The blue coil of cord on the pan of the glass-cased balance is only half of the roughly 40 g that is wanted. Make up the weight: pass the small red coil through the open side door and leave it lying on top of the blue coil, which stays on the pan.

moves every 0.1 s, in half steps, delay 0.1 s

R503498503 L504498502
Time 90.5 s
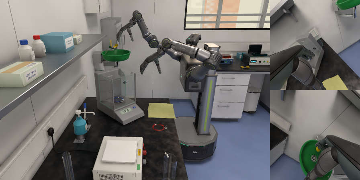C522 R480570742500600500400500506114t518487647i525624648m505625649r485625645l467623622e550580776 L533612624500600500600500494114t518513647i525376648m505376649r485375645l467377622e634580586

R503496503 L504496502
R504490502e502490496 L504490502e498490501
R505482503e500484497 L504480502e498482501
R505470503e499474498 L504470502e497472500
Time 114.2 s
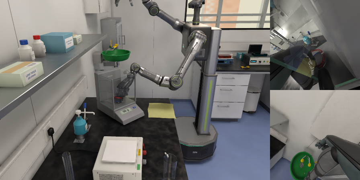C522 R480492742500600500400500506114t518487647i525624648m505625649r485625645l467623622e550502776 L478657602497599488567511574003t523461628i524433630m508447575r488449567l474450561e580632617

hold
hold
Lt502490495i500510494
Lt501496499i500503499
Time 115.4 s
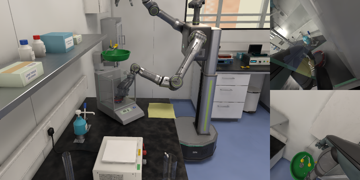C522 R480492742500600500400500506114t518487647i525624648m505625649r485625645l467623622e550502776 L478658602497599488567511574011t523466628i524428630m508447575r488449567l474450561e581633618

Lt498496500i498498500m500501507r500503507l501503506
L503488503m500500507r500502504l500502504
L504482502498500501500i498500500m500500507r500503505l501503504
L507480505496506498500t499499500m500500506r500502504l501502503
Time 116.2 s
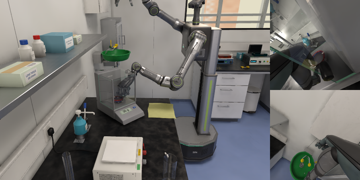C522 R480492742500600500400500506114t518487647i525624648m505625649r485625645l467623622e550502776 L481655603498599484573512567007t521462628i521426630m508448588r488453577l475454569e583633616

L535498522487524498500
L539498530487512506500
L541496538491498513500
L541496544496488520500
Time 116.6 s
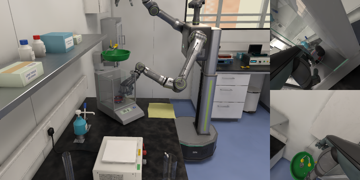C522 R480492742500600500400500506114t518487647i525624648m505625649r485625645l467623622e550502776 L486655606495597478579517558007t521462628i521426630m508448588r488452578l474453571e588636616

L541494547500484518500
L540492550506484510500
L543492550513486500500
L545492546516486491500
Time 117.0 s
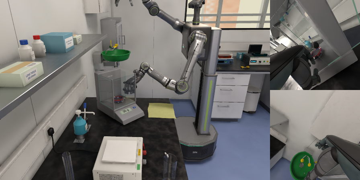C522 R480492742500600500400500506114t518487647i525624648m505625649r485625645l467623622e550502776 L492654614488597478572524565007t521462628i521426630m508448588r488452578l474453571e594643621

L551494541515484487500
L557494538512484490500
L560494538508486493500
L558496540
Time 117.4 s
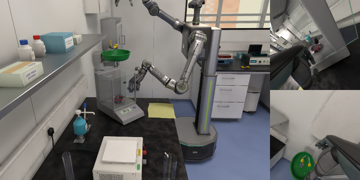C522 R480493742500600500400500506114t518487647i525624648m505625649r485625645l467623622e550502776 L502654622495599485566514573007t521462628i521426630m508448588r488452578l474453571e594646625

L552498539502496499500
L536498530
L520498517
L508498506
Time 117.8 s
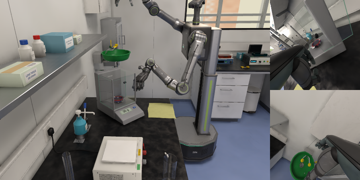C522 R480492742500600500400500506114t518487647i525624648m505625649r485625645l467623622e550502776 L509654627495599486565514575007t521462628i521426630m508448588r488452578l474453571e597649629

hold
hold
hold
L519496516504500505500
L535496528508502509500
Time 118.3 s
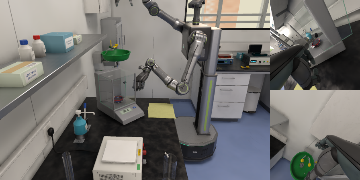C522 R480492742500600500400500506114t518487647i525624648m505625649r485625645l467623622e550502776 L509654627496599486565513575007t521462628i521426630m508448588r488452578l474453571e597649629

L548498540510502512500
L549496542510502512500
L548498540510502512500
L541498536509502511500
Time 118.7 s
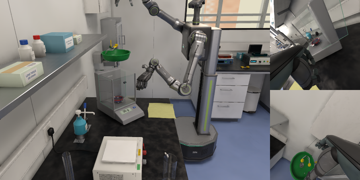C522 R480492742500600500400500506114t518487647i525624648m505625649r485625645l467623622e550502776 L515654632490599491565514575007t521462628i521426630m508448588r488452578l474453571e604653630

L528500523
L516498513
hold
hold
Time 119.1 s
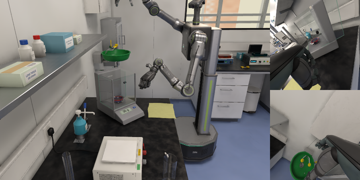C522 R480492742500600500400500506114t518487647i525624648m505625649r485625645l467623622e550502776 L520654637485599495565514575007t521462628i521426630m508448588r488452578l474453571e609655632

L501498502
hold
hold
hold
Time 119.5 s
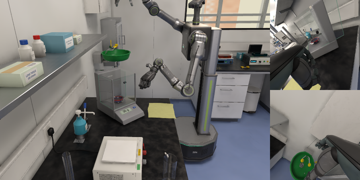C522 R480492742500600500400500506114t518487647i525624648m505625649r485625645l467623622e550502776 L520654637485599495565514575007t521462628i521426630m508448588r488452578l474453571e609655632

hold
hold
hold
hold
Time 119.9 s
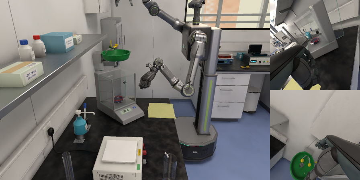C522 R480492742500600500400500506114t518487647i525624648m505625649r485625645l467623622e550502776 L520654637485599495565514575007t521462628i521426630m508448588r488452578l474453571e609655632

done
